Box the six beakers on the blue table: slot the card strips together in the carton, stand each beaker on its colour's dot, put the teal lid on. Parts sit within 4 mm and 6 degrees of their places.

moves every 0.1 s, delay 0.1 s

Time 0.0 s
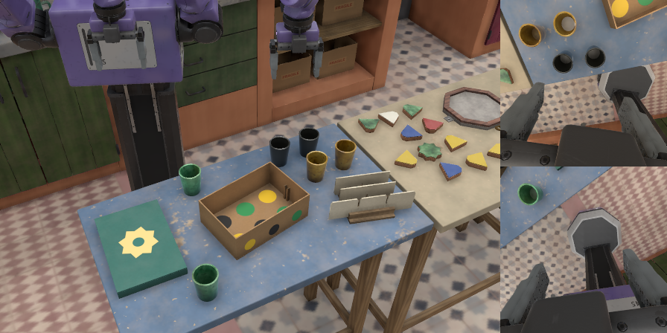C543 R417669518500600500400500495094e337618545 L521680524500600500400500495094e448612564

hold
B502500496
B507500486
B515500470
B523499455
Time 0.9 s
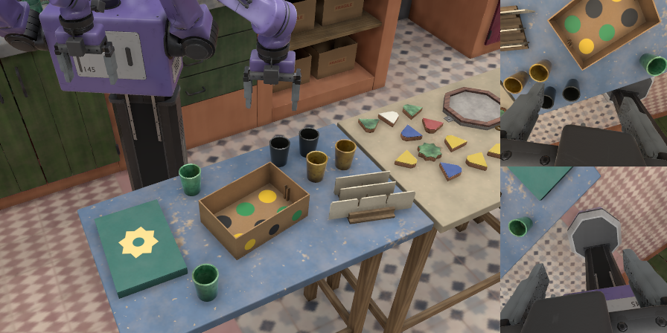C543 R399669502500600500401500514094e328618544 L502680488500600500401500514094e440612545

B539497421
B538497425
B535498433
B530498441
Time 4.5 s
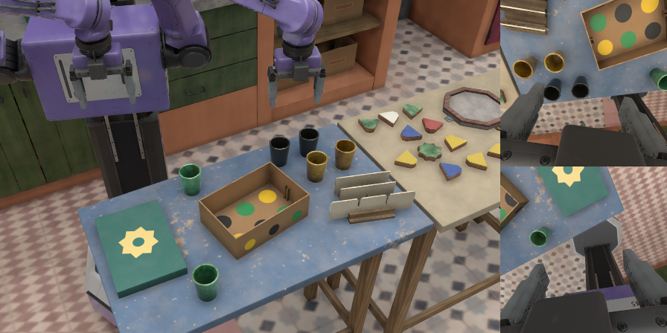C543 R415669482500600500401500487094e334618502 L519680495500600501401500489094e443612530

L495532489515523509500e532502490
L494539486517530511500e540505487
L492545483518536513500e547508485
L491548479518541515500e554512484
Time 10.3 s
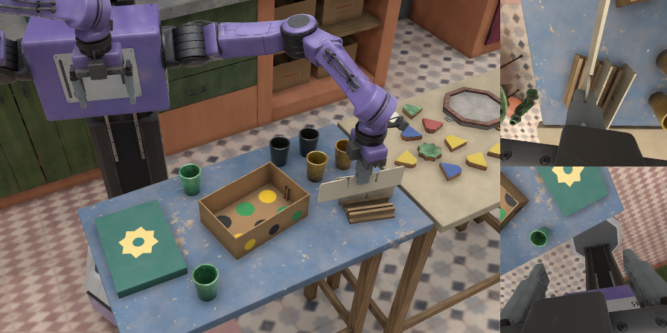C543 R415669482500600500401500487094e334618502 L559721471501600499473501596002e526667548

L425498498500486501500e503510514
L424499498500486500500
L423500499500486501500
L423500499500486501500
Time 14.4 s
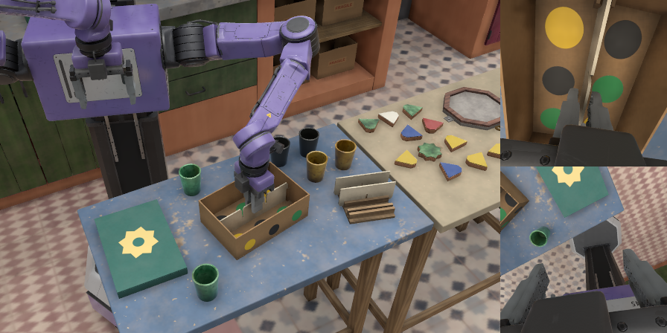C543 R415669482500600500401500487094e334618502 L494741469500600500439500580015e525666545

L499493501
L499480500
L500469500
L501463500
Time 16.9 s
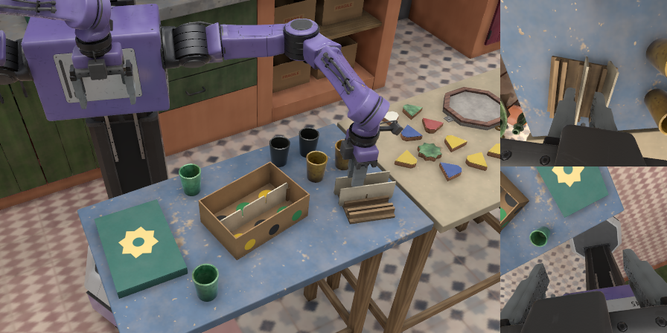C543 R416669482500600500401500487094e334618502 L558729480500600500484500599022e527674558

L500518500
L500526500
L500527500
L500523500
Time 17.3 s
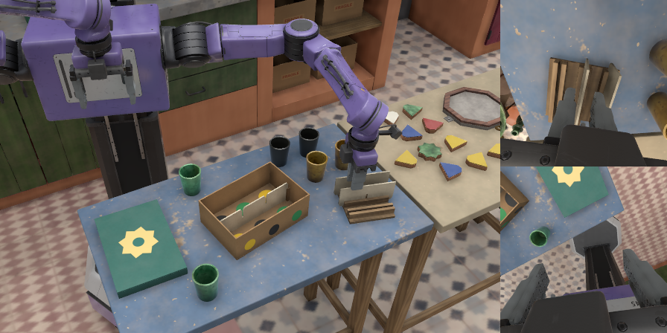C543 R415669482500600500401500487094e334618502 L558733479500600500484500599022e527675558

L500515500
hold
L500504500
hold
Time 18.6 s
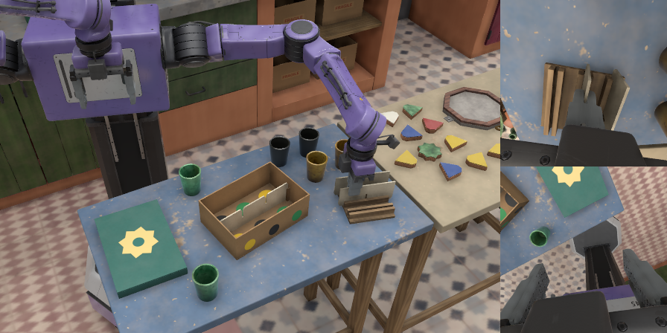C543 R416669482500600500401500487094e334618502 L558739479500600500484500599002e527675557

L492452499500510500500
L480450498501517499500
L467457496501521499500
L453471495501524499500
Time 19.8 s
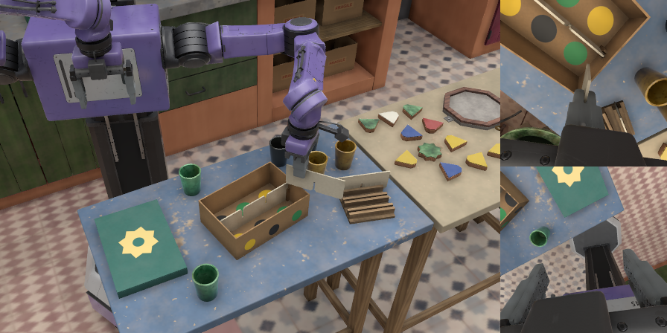C543 R416669482500600500401500487094e334618502 L520719475501600500545499589002e527673558

L433501492500526501500e497483479
L433501492500525501500
L435501492500524501500
L442501494500518501500
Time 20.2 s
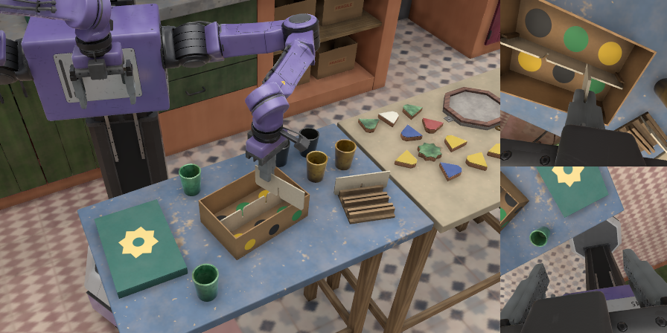C543 R416669482500600500401500487094e334618502 L500719473501600500568499573002e526667552

L453501495500512501500
L467500497
L480500498
hold
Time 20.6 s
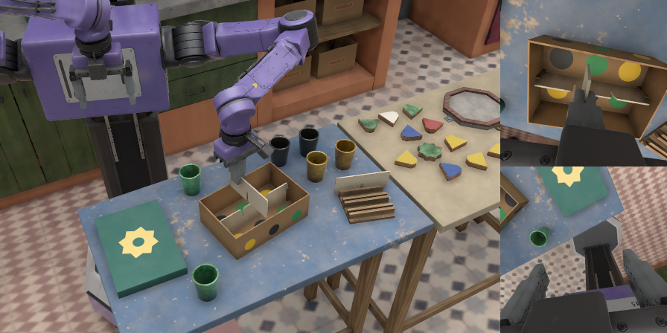C543 R415669482500600500401500487094e334618502 L483719471501600500579499561002e524661545

hold
hold
hold
L500502500
L501504501
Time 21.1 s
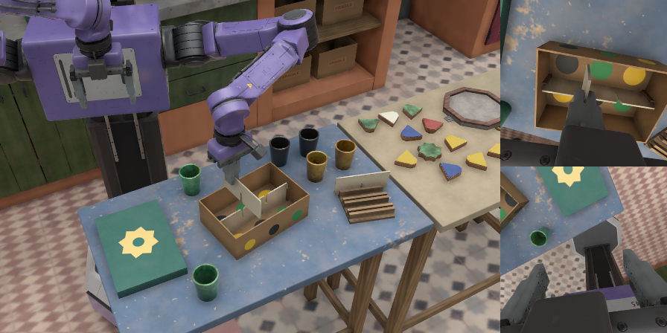C543 R416669482500600500401500487094e334618502 L481719471500600500580500560002e523660543

L501507501
L501508501
L500510500
L500511500
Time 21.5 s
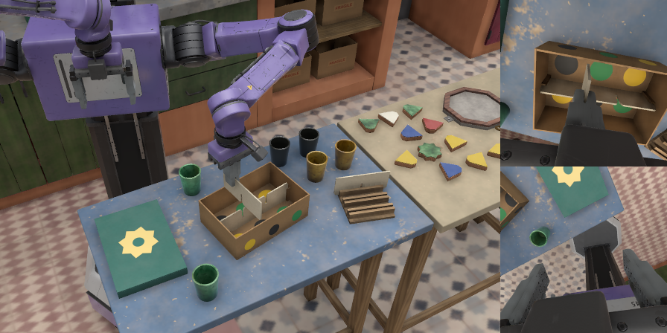C543 R415669482500600500401500487094e334618502 L481721471500600500580500561002e524661544

L499517500
L500522500
L500528501
L500532501
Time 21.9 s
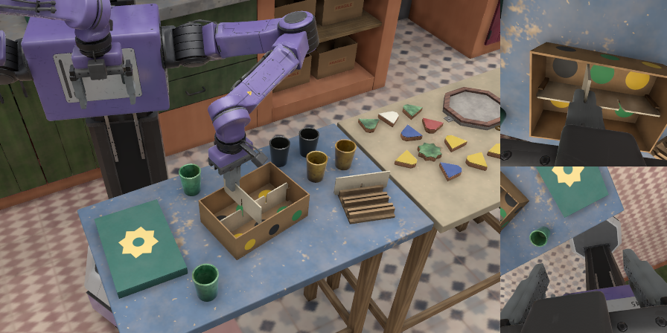C543 R415669482500600500401500487094e334618502 L481726471500600500580500561002e524662543

L500534501
L500534501
L500530500
L500524500
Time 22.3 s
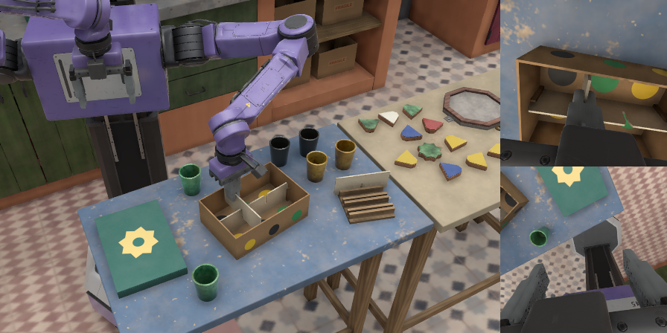C543 R415669482500600500401500487094e334618502 L481735471500600500580500560002e524664542

L500516500
L500510501
hold
hold
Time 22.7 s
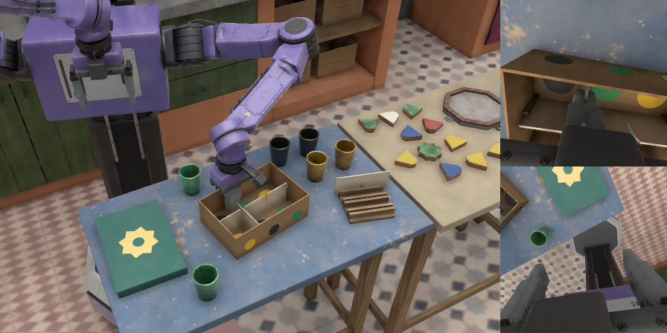C543 R415669482500600500401500487094e334618502 L481741471500600500580500560002e524665541

hold
L500500500
hold
hold
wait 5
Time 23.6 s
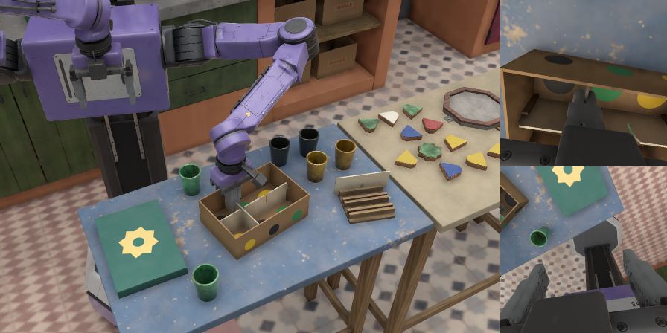C543 R415669482500600500401500487094e334618502 L481741471500600500580500560002e524665541

L500500500500500500510
L500501500500500500507
L500502500
L500503500
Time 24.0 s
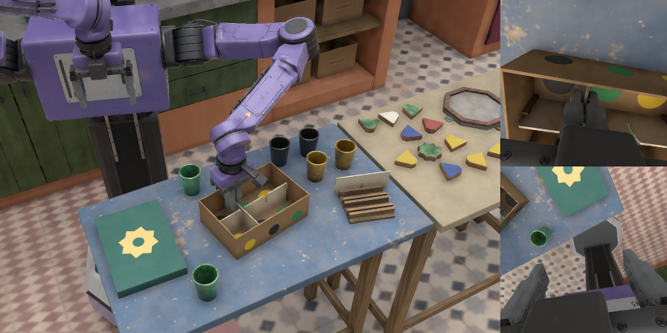C543 R415669482500600500401500487094e334618502 L481741471500600500580500560008e524665541

hold
L500493500
L500480501
L500468500
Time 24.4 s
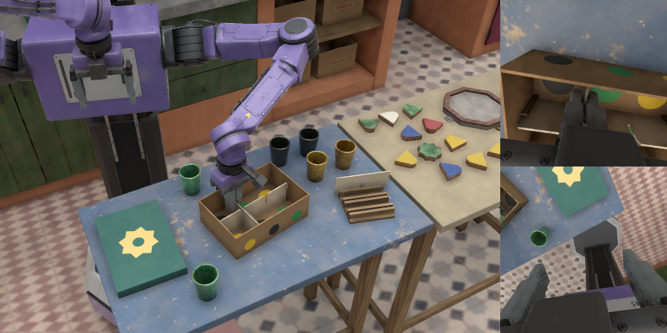C543 R416669482500600500401500487094e334618502 L481741471500600500580500560008e524665541

L500462500
L507465502500497500500
L519472505500492500514
L533481509500486500500
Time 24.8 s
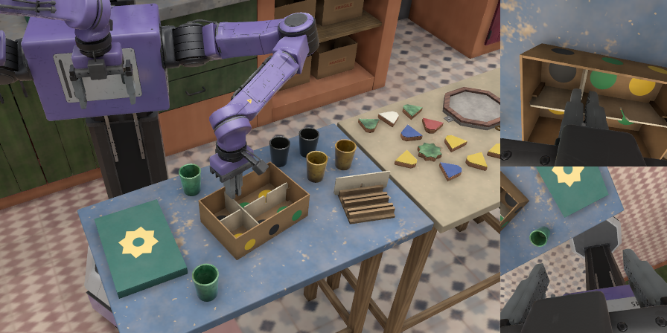C543 R415669482500600500401500487094e334618502 L482730471500600500579500561008e524663543

L545489512501480500500
L552494514501477500500
L556498514501475500500
L556500514500474499500
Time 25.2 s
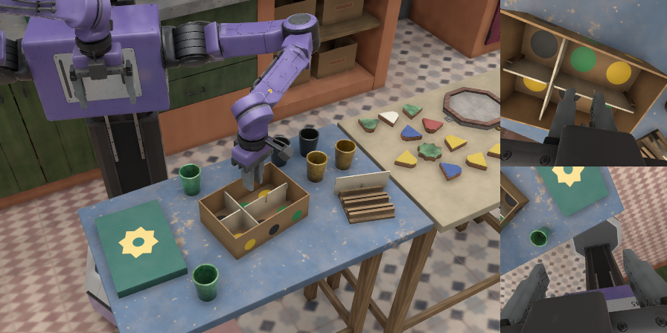C543 R416669482500600500401500487094e334618502 L496726475500600500565500576022e526668552

L557502515500474499500
L557502515500474499500
L557503515500474499500
L557503515501473499500
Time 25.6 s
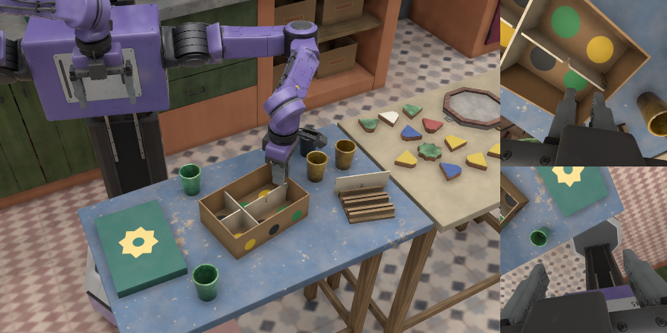C543 R415669482500600500401500487094e334618502 L513726479500600499541501591022e527677561

L557504515501473499500
L557504515501473500500
L557504515500474500500
L557504514500474499500
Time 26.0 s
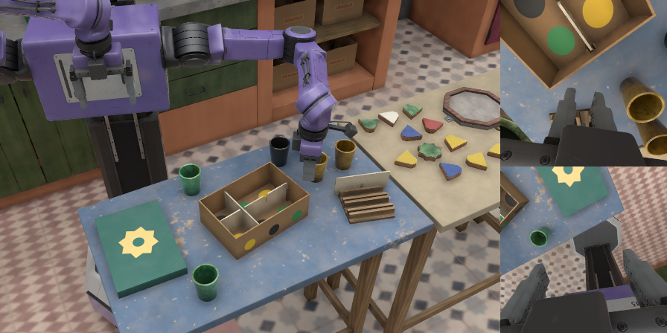C543 R415669482500600500401500487094e334618502 L531727483500600500514500599022e527683566

L557504514500475499500
L553504513500479499500
L546503512500486499500
L535502509500492499500
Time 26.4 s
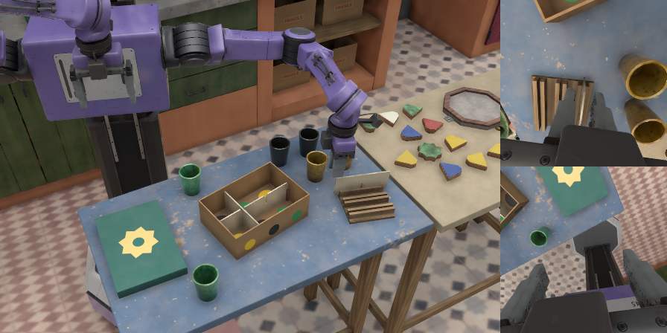C543 R416669482500600500401500487094e334618502 L548728488500600500488500599022e526685568

L522501506
L512500503
hold
hold
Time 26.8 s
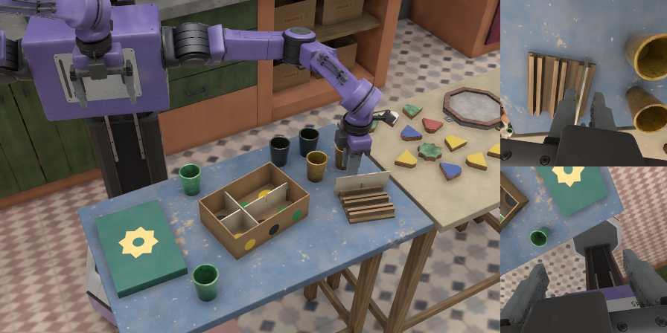C543 R416669482500600500401500487094e334618502 L556729490500600500483500599022e527685568

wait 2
L500503500
L500508500
L499518500
L499526500
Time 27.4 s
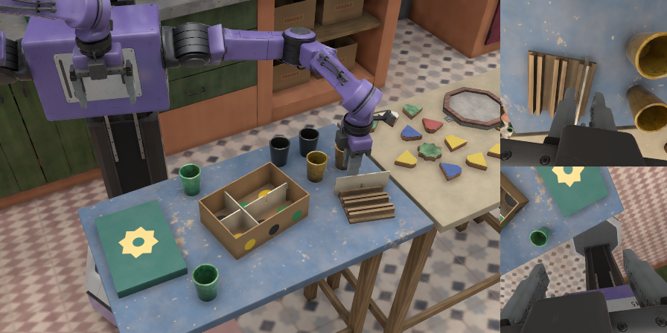C543 R416669482500600500401500487094e334618502 L556729490500600500483500599022e527685568

L499528500
L500523500
L500515500
L500508500
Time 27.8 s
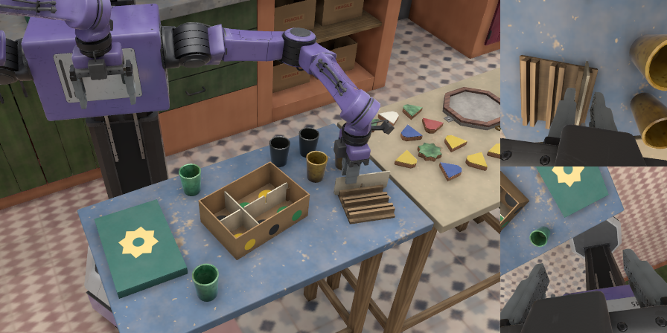C543 R416669482500600500401500487094e334618502 L556737489500600500483500599022e526686568

hold
hold
hold
L500500500500500500479
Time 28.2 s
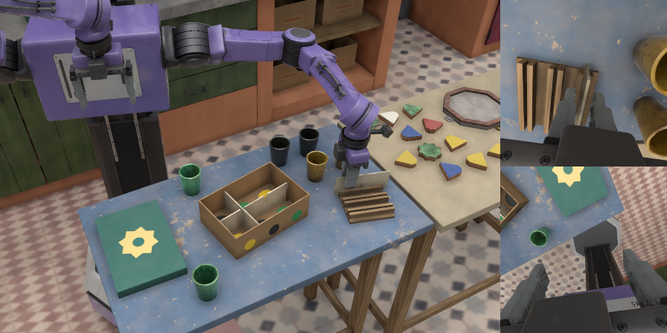C543 R415669482500600500401500487094e334618502 L556739489500600500483500599022e526686568

hold
hold
hold
L500499500
L500491500
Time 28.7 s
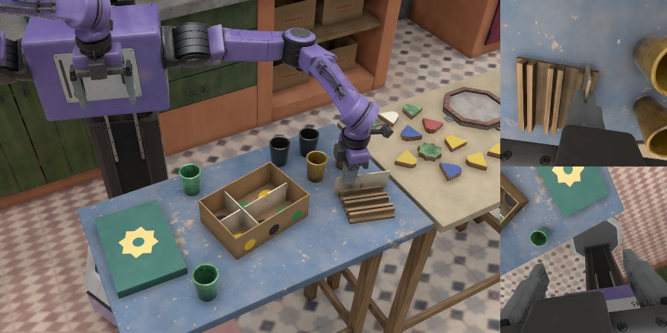C543 R416669482500600500401500487094e334618502 L556739489500600500483500599002e526686568

L499480500500501500500
L497467499500505500500
L492459499500510500500
L483458498500516500500
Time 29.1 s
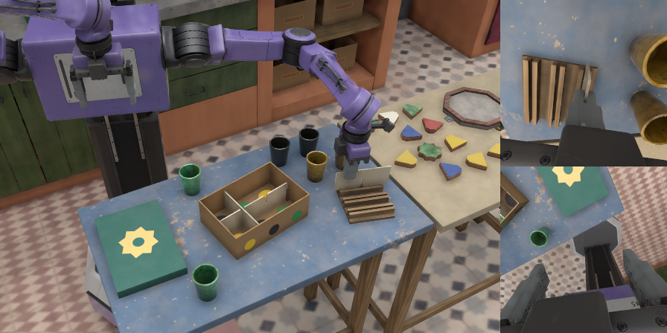C543 R416669482500600500401500487094e334618502 L556733489500600500486501599002e526686568

L474462497500521500500
L464470496501524500500
L458478495501525500500
L453487494501526500500
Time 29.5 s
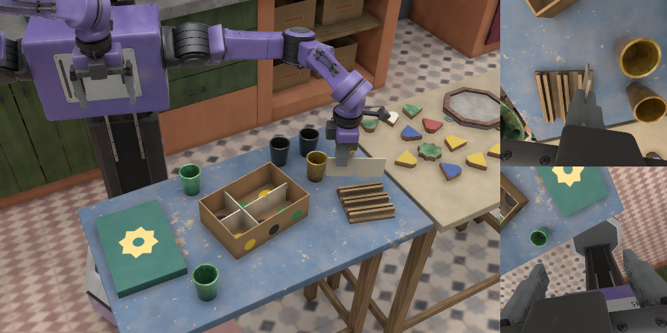C543 R416669482500600500401500487094e334618502 L548722488501600499508500600002e526685568

L451493494500526501500
L450497494500526501500
L450499494500526501500
L450500494500526501500
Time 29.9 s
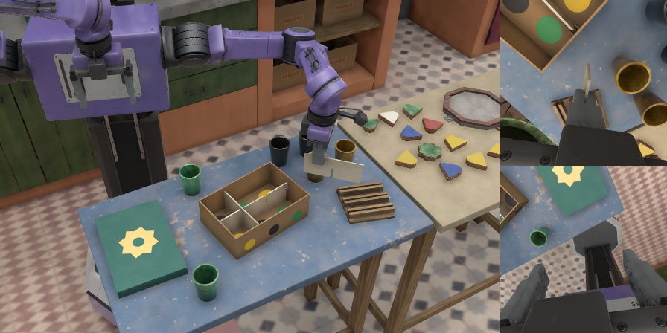C543 R415669482500600500401500487094e334618502 L533719487501600500535500594002e527685568

L450500494500526501500
L449500494500526501500
L450500494500525500500
L450500494500525500500
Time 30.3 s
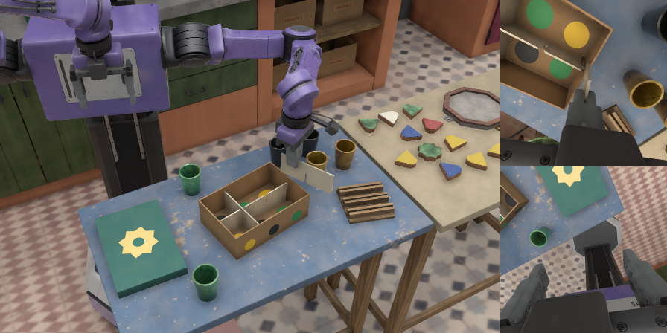C543 R416669482500600500401500487094e334618502 L517719485500600500560500580002e527683567

L451500495500523500500
L455500495500518501500
L461500496500512501500
L472500497
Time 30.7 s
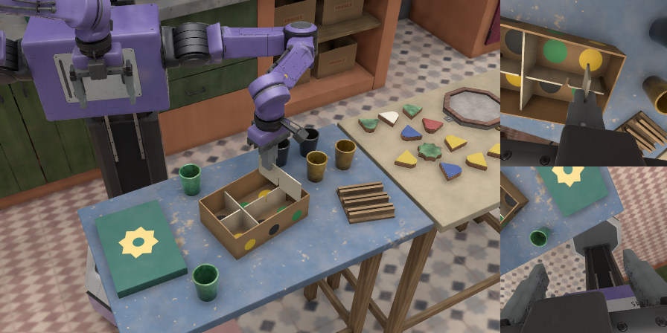C543 R415669482500600500401500487094e334618502 L502719483501600500577500564002e527678563

L482500498
L491500499500501500500
hold
hold
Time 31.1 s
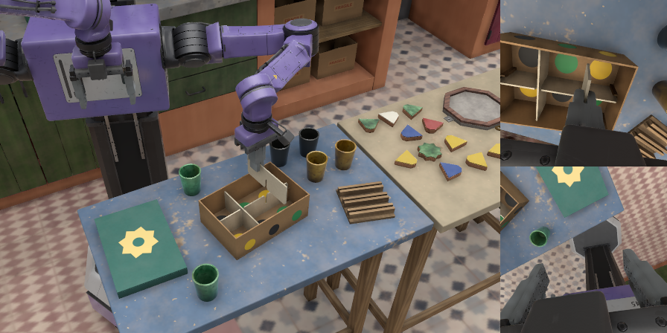C543 R415669482500600500401500487094e334618502 L496719482500600500579500561002e527675560

hold
L500501500
L500503500
L500506500
L500508500
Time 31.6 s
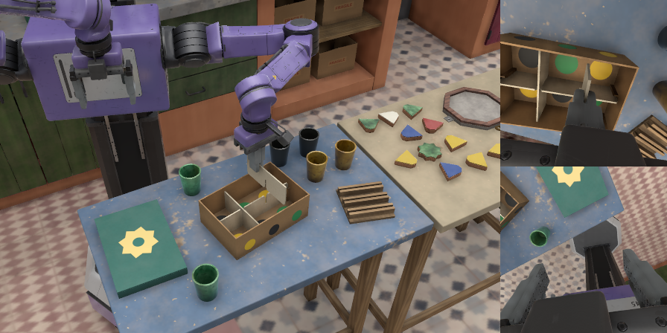C543 R415669482500600500401500487094e334618502 L496720482501600500579500561002e527675560

L500510500
L500511500
L500516500
L500522500
